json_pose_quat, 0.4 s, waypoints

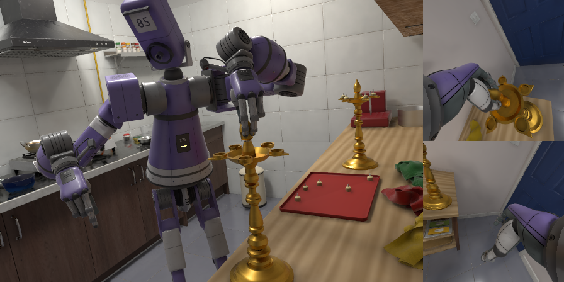R 381 -331 193, 0 26 -97, 100 0 0, 52, tips 15 1 125, 15 93 126, 6 43 74, -10 40 66. L 555 41 378, -1 0 -100, -98 18 1, 24, tips 15 -26 124, 23 -66 126, 6 -65 125, -10 -40 64. Base. Camera 1231 -257 505, -94 29 -19, 32 94 -12
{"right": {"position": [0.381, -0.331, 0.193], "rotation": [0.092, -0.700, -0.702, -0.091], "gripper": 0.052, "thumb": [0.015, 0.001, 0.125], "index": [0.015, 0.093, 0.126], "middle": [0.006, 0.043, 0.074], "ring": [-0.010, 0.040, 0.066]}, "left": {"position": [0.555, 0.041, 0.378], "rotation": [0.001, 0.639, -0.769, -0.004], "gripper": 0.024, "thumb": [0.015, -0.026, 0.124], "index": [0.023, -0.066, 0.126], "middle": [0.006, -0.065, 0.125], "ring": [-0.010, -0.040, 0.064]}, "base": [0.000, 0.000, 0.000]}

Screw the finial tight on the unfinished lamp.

{"right": {"position": [0.380, -0.331, 0.193], "rotation": [0.094, -0.697, -0.705, -0.095], "thumb": [0.015, 0.002, 0.125], "index": [0.015, 0.091, 0.126], "middle": [0.006, 0.044, 0.074]}, "left": {"position": [0.556, 0.041, 0.379], "rotation": [0.001, 0.270, -0.963, -0.004], "gripper": 0.009, "thumb": [0.015, -0.040, 0.121], "index": [0.023, -0.059, 0.124], "middle": [0.006, -0.058, 0.123], "ring": [-0.010, -0.040, 0.059]}}
